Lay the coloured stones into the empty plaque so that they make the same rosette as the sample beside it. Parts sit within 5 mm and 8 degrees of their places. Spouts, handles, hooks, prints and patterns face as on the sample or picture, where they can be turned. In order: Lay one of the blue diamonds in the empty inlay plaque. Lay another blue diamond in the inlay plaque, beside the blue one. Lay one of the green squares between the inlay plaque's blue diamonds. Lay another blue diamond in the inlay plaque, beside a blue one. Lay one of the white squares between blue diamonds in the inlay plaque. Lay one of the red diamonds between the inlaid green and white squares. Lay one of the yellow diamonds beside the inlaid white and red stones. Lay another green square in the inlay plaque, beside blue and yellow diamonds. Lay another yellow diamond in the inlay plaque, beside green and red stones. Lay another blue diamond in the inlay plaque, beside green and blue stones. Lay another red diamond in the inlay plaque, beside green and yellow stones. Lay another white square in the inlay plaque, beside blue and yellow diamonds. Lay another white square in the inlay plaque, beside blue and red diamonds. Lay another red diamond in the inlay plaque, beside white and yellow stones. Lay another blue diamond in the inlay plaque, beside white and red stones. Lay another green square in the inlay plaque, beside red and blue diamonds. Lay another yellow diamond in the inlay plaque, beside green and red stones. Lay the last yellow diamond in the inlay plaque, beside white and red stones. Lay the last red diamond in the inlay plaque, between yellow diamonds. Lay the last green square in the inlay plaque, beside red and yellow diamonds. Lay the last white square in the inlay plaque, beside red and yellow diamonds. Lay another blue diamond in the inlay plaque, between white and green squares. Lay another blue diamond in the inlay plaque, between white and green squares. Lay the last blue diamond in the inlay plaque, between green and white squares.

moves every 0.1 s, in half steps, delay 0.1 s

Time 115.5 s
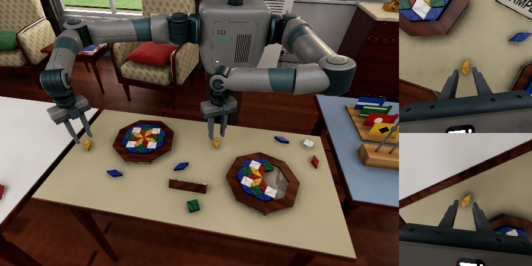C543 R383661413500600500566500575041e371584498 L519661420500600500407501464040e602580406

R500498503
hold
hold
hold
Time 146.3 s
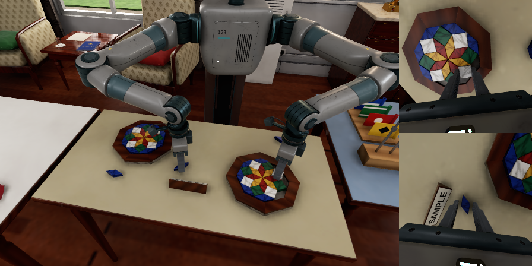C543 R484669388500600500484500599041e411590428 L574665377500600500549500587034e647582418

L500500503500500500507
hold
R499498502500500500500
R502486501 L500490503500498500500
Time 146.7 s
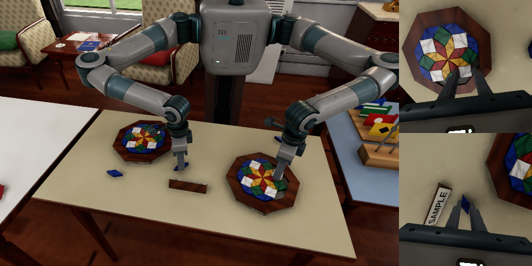C543 R484669388500600500484500599023e410590429 L574665377500600500549500587041e647583418

R504462501 L502476504
R516446495500498500500 L503466510500496500500
R534442490 L508466520500492500500
R560450482500496500500e551472460 L513472537500490500500
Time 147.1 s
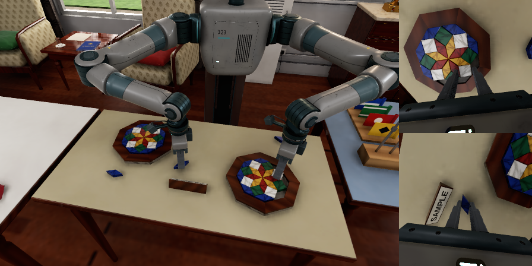C543 R485665387500600500484500599023e411588428 L574662377500600500548500588041e648581418

R586460471 L520478551500488500500
R610470461500496500500 L523484564500486500500
R625478457500494500500 L526490573502486501500
R634484454 L527494579502486501500
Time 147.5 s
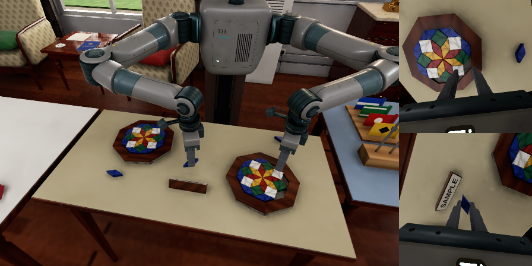C543 R496659383500600500482500598023e421584421 L576659384500600500542500591041e652579421

R638488452497494500500 L528496580502486501500
R640492453 L529496583500486500500e540494529
R641496452497494500500e640500453 L529498583500486500500
R638498452 L529498583501486498500
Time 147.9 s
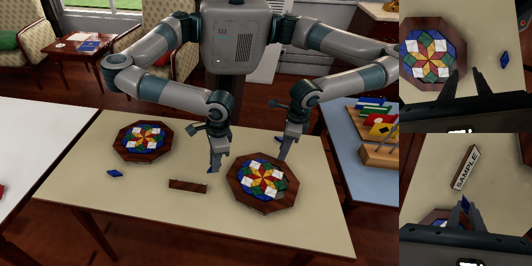C543 R518657375500600501479499598023e441584411 L581658396500600500535500594041e660578425

R640496451498494499500 L527496582503486500500
R638498452 L527498582503486500500
R638498452498494499500 L526498583502486501500
R636500453 L526502583500486500500
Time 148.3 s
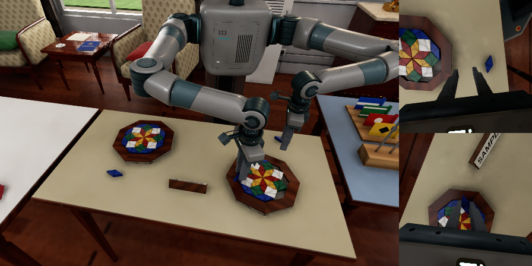C543 R541657367500600501477499597023e465584405 L585658409500600500527500596041e666577431

R633506453498494499500 L526504580500486500500
R621512456 L523510574501486498500
R603516464497496498500 L519514563501486498500
R573514474496496499500 L513514547501488498500
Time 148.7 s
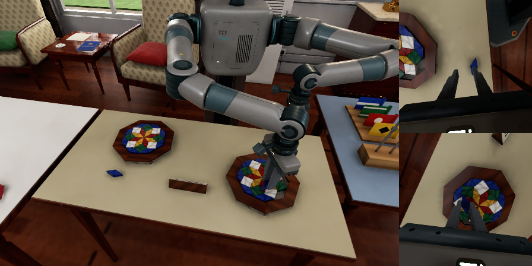C543 R565658359500600501474499596023e497586406 L590659423500600500519500598041e673580437

R541510485
hold
hold
hold
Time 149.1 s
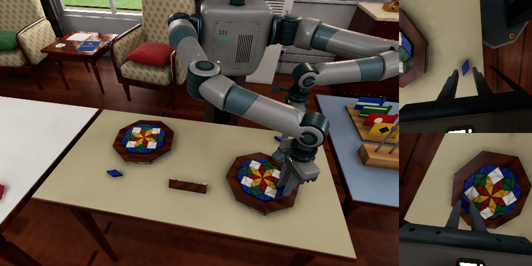C543 R572660356500600500472500596023e504587408 L592661427500600500515500599041e674581438

hold
R498508503 L499510502
R498518503 L499522502
R496520505 L499530502e501514498
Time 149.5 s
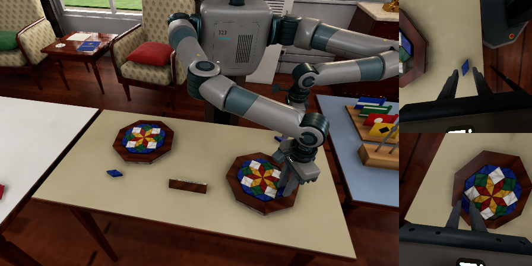C543 R572660356500600500472500596023e504587408 L592661427500600500515500599041e674581438

R495514504 L499532502
R494506505 L498528503
R493502507 L498522503
R495502506501500498500 L498516503
